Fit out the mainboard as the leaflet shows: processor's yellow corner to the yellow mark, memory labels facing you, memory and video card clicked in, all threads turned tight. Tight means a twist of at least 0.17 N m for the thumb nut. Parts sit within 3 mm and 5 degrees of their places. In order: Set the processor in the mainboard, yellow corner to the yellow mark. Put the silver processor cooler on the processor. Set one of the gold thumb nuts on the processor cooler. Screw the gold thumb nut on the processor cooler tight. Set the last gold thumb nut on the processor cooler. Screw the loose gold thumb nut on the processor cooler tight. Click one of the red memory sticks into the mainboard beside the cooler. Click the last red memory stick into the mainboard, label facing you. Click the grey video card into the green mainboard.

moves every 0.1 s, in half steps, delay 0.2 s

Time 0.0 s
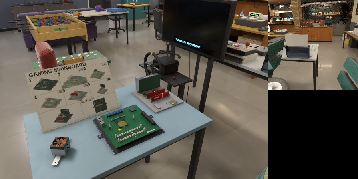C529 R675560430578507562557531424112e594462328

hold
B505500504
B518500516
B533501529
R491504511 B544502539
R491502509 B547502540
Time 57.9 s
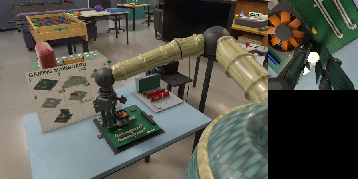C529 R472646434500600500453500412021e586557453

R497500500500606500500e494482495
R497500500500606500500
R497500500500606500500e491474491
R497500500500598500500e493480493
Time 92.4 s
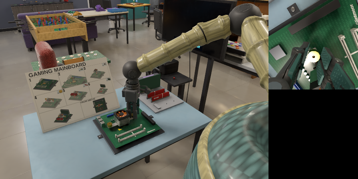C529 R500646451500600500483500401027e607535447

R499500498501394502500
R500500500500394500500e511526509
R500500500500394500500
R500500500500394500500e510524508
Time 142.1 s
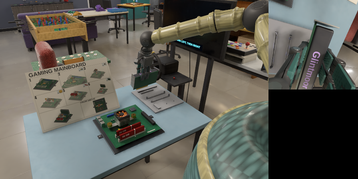C529 R512623511486595528451469581032e622530444

R450488418515498514500e495464482
R445490414502498506500e479476490
R440494415491498501500e463484496
R440496418486498498500e453488499
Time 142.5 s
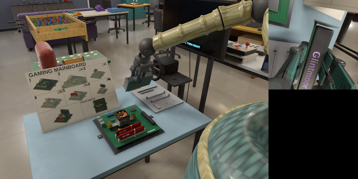C529 R504621496477589539454455577032e623524440

R444498427480500492500e442498504
R445500436472500485500e435506509
R447504445470500482500e428514512
R447508449469498480500e422518511
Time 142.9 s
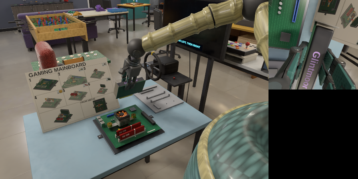C529 R492621480480594528453466581032e613521440

R446510450472498481500e414522509
R442514452475500481500e411526506
R452522466482500485500e425526504
R466528480491500491500e449522504
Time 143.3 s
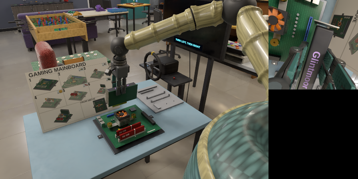C529 R479623468496600504449494586032e592526443

R484520491498500497500
R498512497
R500504500
R500502500
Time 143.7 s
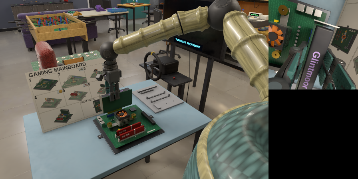C529 R474628465500600500449500586032e585529443

R500500500
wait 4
R500500500
R500506500
R500510500499500498500
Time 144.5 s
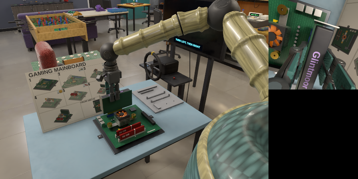C529 R474629465500600500449500586032e585530443

R500512500
R500512500
R500512500
R499512498
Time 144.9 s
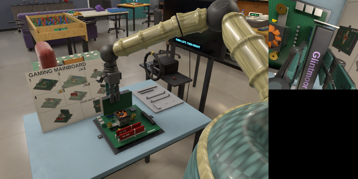C529 R474632466500600499449501586032e584531444

R500514497
R500520497
R502526499
R502532499
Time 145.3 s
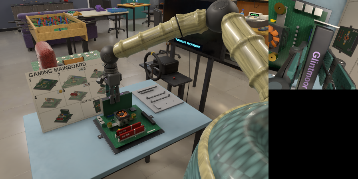C529 R474633466500600499449500586032e583531444

R502538499
R502542499
R502544499
R502546499
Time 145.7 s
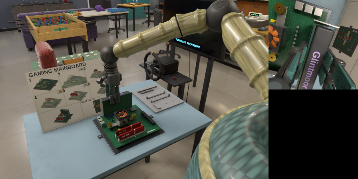C529 R474633466500600499449500586032e583531444

hold
R500546500
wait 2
R502522499
R502502499
R502496499
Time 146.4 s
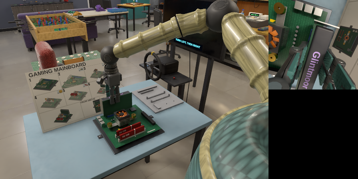C529 R474633466499600500449500586032e583531444

Re500504503
R499496498
hold
hold
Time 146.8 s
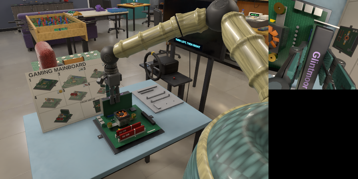C529 R474633466499600500449500586032e584531444

R499494498
hold
R500492500
hold
hold
R499496498500500500500
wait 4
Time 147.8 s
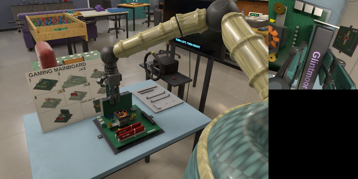C529 R474633466499600500449500586032e584531444

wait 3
R499498498500500500511
hold
hold
R502502499
R503498500
R500476500
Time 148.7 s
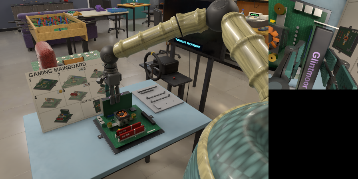C529 R474633465499600500449500586044e584531444

R500454500
R500440497500498500500e510478490
R505438494503496500510e520476491
R521442481505492504500e540464487
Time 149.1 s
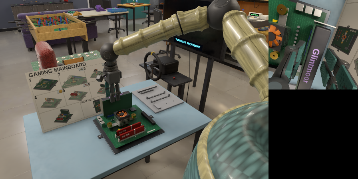C529 R474628466499600500449500586043e584528442

R534448464510486508521e560458485
R548460450515478511500e579458484
R555472442516476513516e585462482
R556478441518474512500e586464479
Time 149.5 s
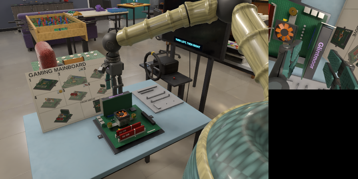C529 R478616462496600504444495583065e593521440

R555478442518474512515e582468477
R555476439520476511500e579470474
R555478439519476509515e577474473
R553480443520478508500e572478474
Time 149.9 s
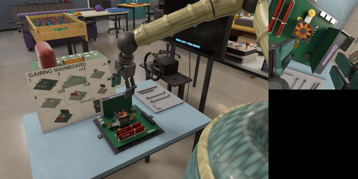C529 R490611449485598516431478568092e611513435

R546480451519480506506e563482475
R534486462513484505500
R522490475508490501500
R510496490
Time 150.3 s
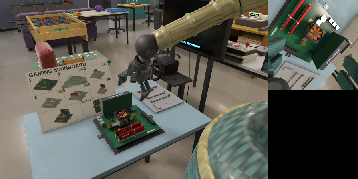C529 R501606437475593527423464552112e627508429

hold
R499500498500500500500
hold
hold
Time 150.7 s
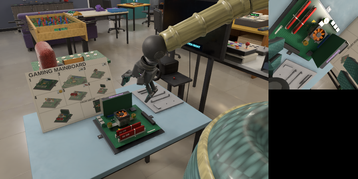C529 R504605434473591530421461547112e631507427

R500500500
hold
hold
hold
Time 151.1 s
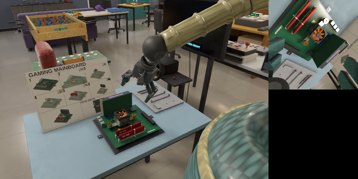C529 R504605434472591530421461547112e631506427

hold
hold
hold
hold
